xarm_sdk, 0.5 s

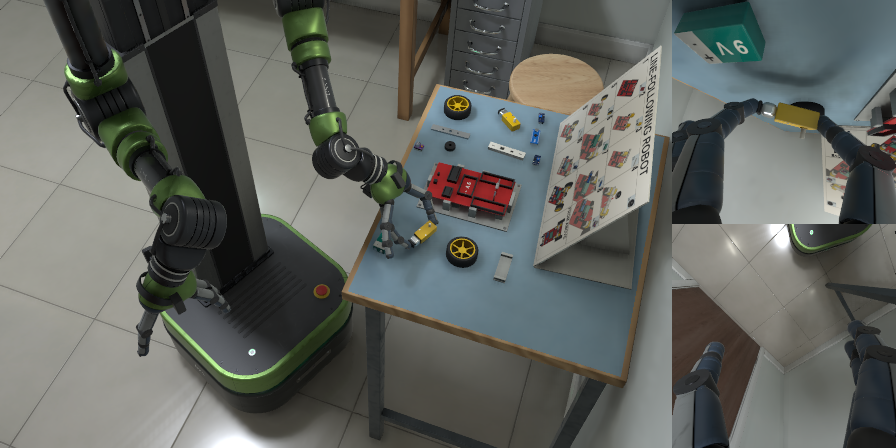R 395 -360 1006, 0 0 -100, 17 99 0, 126, tips 0 -75 146, 12 74 147, -12 74 147. L 481 142 851, 74 -3 -68, 0 100 -5, 88, tips 0 42 145, 12 -34 151, -12 -93 135. Base. Camera 1031 -566 2059, -45 40 -80, 71 71 -5
right.set_servo_cartesian([394.5, -359.6, 1006.0, -179.9, 0.0, 170.2])
right.set_gripper_position(850)
right.move_thumb(0.0, -74.9, 145.6)
right.move_index(11.5, 73.7, 146.7)
right.move_middle(-11.5, 73.7, 146.7)
left.set_servo_cartesian([481.1, 141.9, 850.9, -176.2, 47.3, -177.0])
left.set_gripper_position(594)
left.move_thumb(0.0, 41.9, 145.4)
left.move_index(11.5, -34.1, 150.6)
left.move_middle(-11.5, -92.6, 135.1)
base.move(0.0, 0.0, 0.0)

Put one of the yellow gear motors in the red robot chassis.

right.set_servo_cartesian([395.0, -359.6, 1005.8, -179.9, 0.0, 170.2])
right.move_thumb(0.0, -74.8, 145.6)
right.move_index(11.5, 73.6, 146.8)
right.move_middle(-11.5, 73.6, 146.8)
left.set_servo_cartesian([498.0, 182.2, 880.3, -189.7, 26.0, -198.0])
left.set_gripper_position(493)
left.move_thumb(0.0, 33.7, 144.8)
left.move_index(11.5, -17.0, 147.8)
left.move_middle(-11.5, -92.4, 135.2)
